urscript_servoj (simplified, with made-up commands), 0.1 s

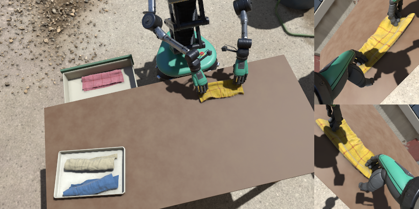R joints 67 18 -55 62 43 -64 18, 673 -91 820, -8 -2 -100, 96 28 -8, 60, tips 15 9 125, 21 84 126, 4 84 125, -12 85 122, -28 87 109. L joints 56 12 -31 66 28 -72 7, 665 120 820, -8 2 -100, -96 27 9, 60, tips 15 -9 124, 21 -84 125, 4 -84 125, -12 -85 122, -28 -87 109. Torso joints 229. Base. Camera 1357 -395 2154, -42 2 -91, 20 98 -7
right: servoj([1.1742, 0.3176, -0.9682, 1.0805, 0.7547, -1.1135, 0.3227])
right: rq_move(97)
right: set_thumb([0.015, 0.009, 0.125])
right: set_index([0.021, 0.084, 0.126])
right: set_middle([0.004, 0.084, 0.125])
right: set_ring([-0.012, 0.085, 0.122])
right: set_little([-0.028, 0.087, 0.109])
left: servoj([0.9719, 0.2181, -0.5456, 1.1544, 0.4844, -1.2581, 0.1212])
left: rq_move(96)
left: set_thumb([0.015, -0.009, 0.124])
left: set_index([0.021, -0.084, 0.125])
left: set_middle([0.004, -0.084, 0.125])
left: set_ring([-0.012, -0.085, 0.122])
left: set_little([-0.028, -0.087, 0.109])
set_torso([0.229])
set_base([0.000, 0.000, 0.0000])

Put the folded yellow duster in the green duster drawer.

right: servoj([1.1730, 0.3122, -0.9692, 1.0677, 0.7548, -1.1073, 0.3177])
right: rq_move(95)
left: servoj([0.9721, 0.2161, -0.5462, 1.1465, 0.4839, -1.2522, 0.1191])
left: rq_move(97)
